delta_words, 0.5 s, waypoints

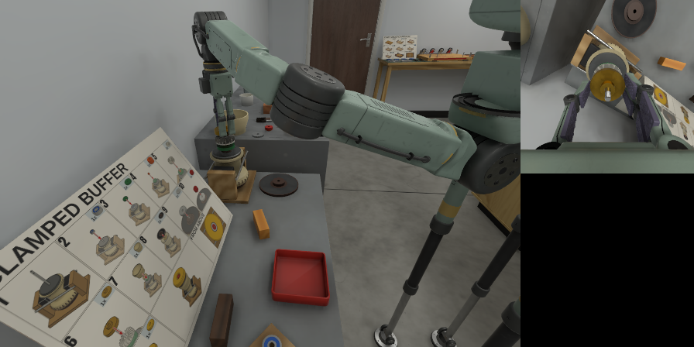R -118 256 690, 0 100 0, 45 0 -89, 54. Camera 470, -2 52 85, 100 4 0

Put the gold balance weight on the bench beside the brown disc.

R right 9 up 61 near 4 tipaway 0 close 9
